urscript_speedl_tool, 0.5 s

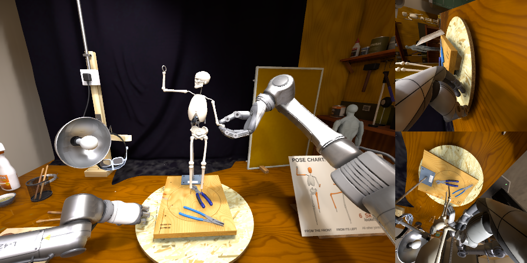R 88 124 550, -100 7 2, 6 96 -27, 2, tips 17 42 133, 24 58 133, 7 62 135, -11 66 132. L -244 493 517, -10 70 71, -100 -6 -7, 30, tips 15 -28 134, 25 -74 135, 6 -74 135, -11 -75 131. Base. Head 0 15. Camera 542, 0 26 97, 100 0 0

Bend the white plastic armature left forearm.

speedl(in_tool([0.001, 0.000, -0.001, 0.00, 0.00, 0.00]), a=5) # right
rq_move(245) # right
set_thumb([-0.004, -0.052, 0.022]) # right
set_index([0.001, 0.008, 0.003]) # right
set_middle([0.001, 0.017, 0.006]) # right
set_ring([0.001, 0.019, 0.007]) # right
speedl(in_tool([0.000, 0.000, 0.001, 0.00, 0.00, 0.00]), a=5) # left
rq_move(255) # left
set_thumb([0.006, -0.057, -0.018]) # left
set_index([-0.011, 0.057, -0.014]) # left
set_middle([0.000, 0.021, -0.006]) # left
set_ring([0.000, 0.007, 0.000]) # left
set_base([0.000, 0.000, 0.000])
set_head([0.00, 0.00])
